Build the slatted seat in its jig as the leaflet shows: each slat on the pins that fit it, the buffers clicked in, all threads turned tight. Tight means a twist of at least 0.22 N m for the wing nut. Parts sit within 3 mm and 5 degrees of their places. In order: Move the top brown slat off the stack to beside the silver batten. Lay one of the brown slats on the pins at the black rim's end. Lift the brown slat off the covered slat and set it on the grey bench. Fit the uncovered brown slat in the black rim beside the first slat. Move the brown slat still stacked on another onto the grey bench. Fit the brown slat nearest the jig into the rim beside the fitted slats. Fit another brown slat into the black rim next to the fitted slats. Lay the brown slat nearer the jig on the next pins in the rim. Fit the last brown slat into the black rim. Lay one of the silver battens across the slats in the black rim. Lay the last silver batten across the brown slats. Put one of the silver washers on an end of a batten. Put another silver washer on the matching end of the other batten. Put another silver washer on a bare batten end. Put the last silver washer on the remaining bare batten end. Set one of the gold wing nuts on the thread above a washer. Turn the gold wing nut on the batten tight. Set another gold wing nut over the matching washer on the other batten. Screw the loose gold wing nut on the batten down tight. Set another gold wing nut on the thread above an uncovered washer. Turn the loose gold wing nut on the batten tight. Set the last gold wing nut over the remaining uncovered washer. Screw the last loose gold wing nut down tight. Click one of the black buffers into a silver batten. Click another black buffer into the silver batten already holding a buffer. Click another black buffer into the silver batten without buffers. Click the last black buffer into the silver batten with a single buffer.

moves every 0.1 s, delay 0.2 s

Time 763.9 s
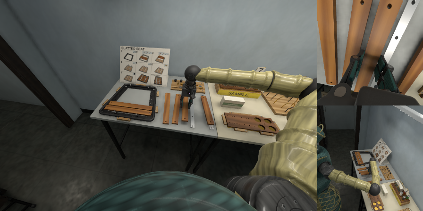C545 R546639391500600500598500482038e652567334 E482545

R500506499
R499503499
R499501500
hold
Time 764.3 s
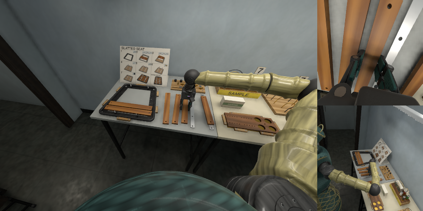C545 R547643391500600500598500482038e652569334 E482545

hold
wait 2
R499500500500500500510
R499500500500500500508
hold
